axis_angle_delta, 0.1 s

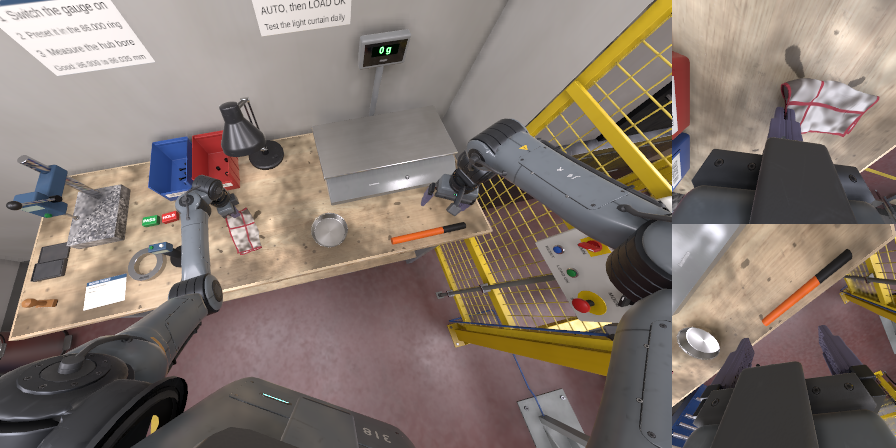R 604 -215 268, 0 0 -100, 0 -100 0, 94. L 458 512 68, 1 1 -100, -75 -66 -1, 3. Base. Camera 214 16 902, 35 10 -93, 27 -96 0

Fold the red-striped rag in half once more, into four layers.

right position: -0.1 -0.1 0.0
left position: -1.2 -1.2 2.3; rotation: 0.76 -0.65 0.00 1.8; gripper: 0.6
base: 0.0 0.0 0.0
